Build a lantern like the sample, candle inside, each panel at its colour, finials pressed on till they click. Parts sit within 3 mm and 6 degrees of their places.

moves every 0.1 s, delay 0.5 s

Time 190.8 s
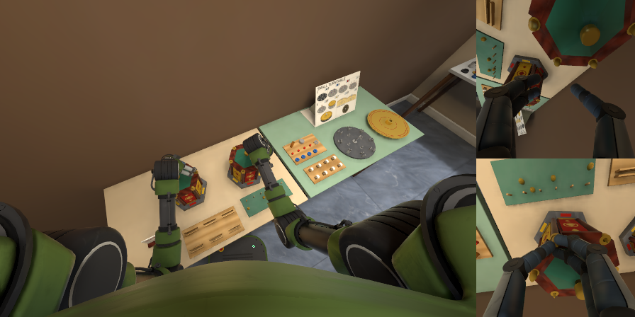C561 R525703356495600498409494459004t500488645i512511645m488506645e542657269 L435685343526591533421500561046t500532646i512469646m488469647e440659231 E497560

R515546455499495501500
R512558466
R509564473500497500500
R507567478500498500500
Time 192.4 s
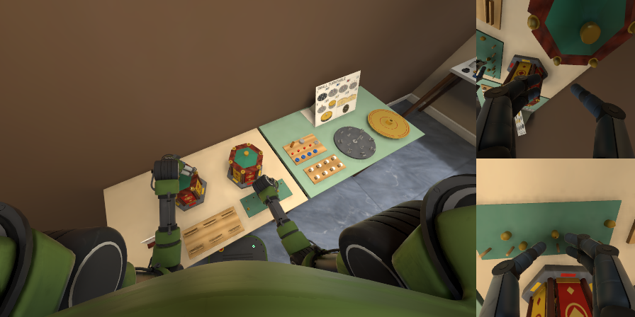C561 R535742326493600496414493450028t500477646i512522647m488522647e552659242 L435685343526591533421500561046t500532646i512469646m488469647e440659231 E497560

R501528500501500499500t500505500i500495500m500495500
R501520499t500505500i500495500m500495500
Rt500505500i500495500m500495500
Rt500505500i500495500m500495500
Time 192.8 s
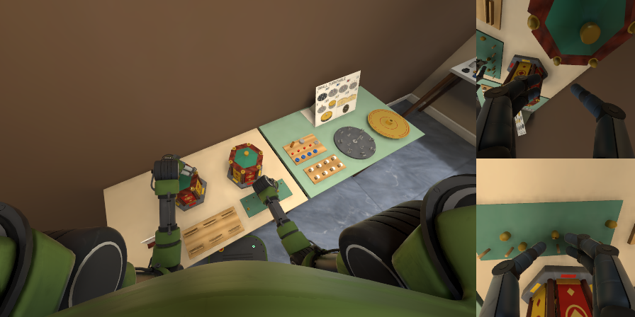C561 R535744326493600496414493450028t500477646i512522647m488522647e551659243 L435684343526591533421500561046t500532646i512469646m488469647e440659231 E497560

Rt500505500i500495500m500495500
Rt500506500i500495500m500495500
Rt500506500i500494500m500495500
Rt500502499i500497499m500499499
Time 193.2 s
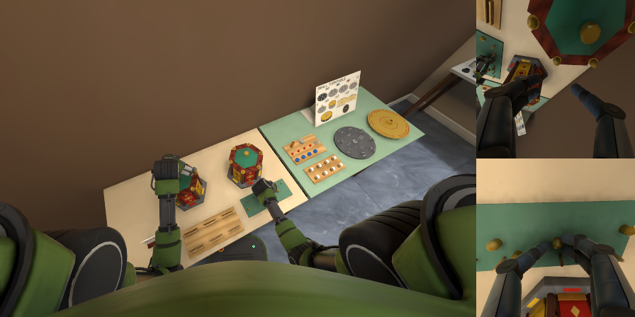C561 R535752326494600497414494449016t500483646i512516647m488516647e550659245 L435685343526591533421500561046t500532646i512469646m488469647e440659231 E497560

Rt500505497m500497498
Rt500509496i500496497m500495497
R499500498t500512495i500494497m500494497
R499491498t500510496m500494498
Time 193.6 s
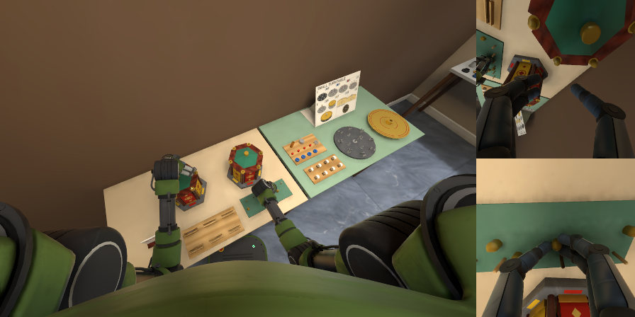C561 R535752327495600498414494449009t500486647i512511647m488511647e550659245 L435685343526591533421500561046t500532646i512469646m488469647e440659231 E497560

R499479499
R499462500t500508497
R497449501
R492440504
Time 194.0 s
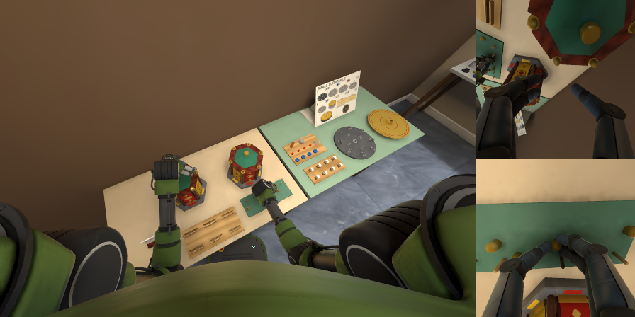C561 R535752326495600497414494450006t500487645i512510646m488510646e550659245 L435685343526591533421500561046t500532646i512469646m488469647e440659231 E497560

R485435509500499501500
R480433514499498500500
R476433517499497500500
R473434519499497500500
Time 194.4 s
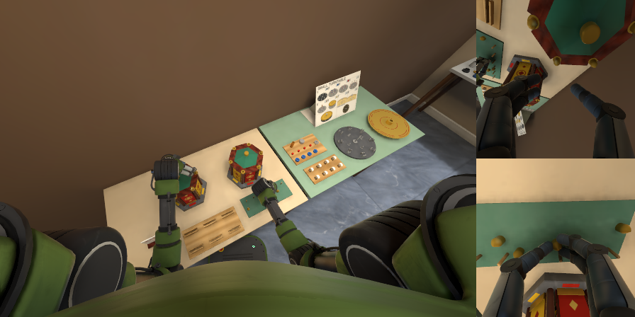C561 R535745326494600497414494450005t500488645i512510646m488511646e552659242 L435685343526591533421500561046t500532646i512469646m488469647e440659231 E497560

R470436520500497500500
R465440523500496500500
R460448527500496500500
R454466532499495500500
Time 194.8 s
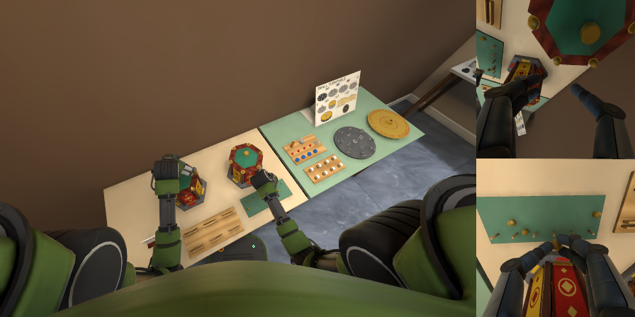C561 R530724330494600497415494448005t500488645i512510646m488511646e551659244 L435685343526591533421500561046t500532646i512469646m488469647e440659232 E497560

R451484534499496500500
R459503528500496500500
R472513518
R487514508
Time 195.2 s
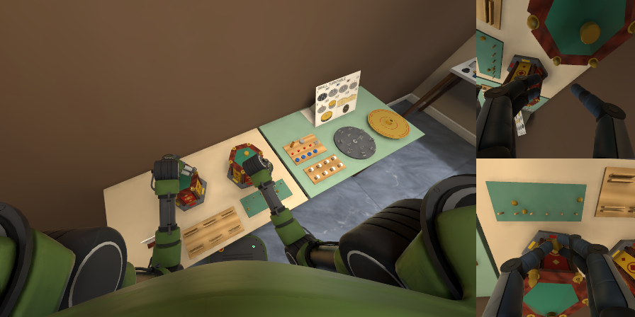C561 R520703337495600497417494445005t500488645i512510646m488511646e546659254 L435685343526591533421500561046t500532646i512469646m488469647e440659231 E497560

hold
R500502500500500501500
R501500499500500501500
hold
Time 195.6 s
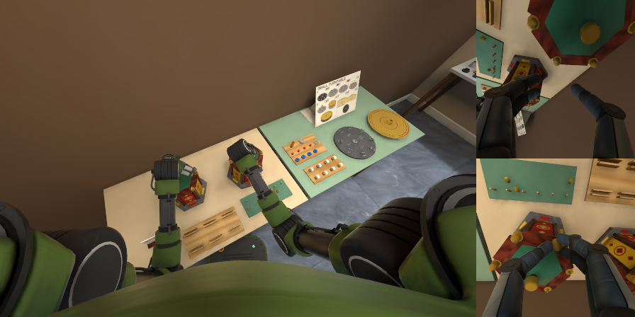C561 R506698347495600496419494441005t500488645i512510646m488511646e538657267 L435685343526591533421500561046t500532646i512469646m488469647e440659231 E497560

hold
R500500499501500502500
R501501499501501503500
R501502499501501504500i500493497m500493497
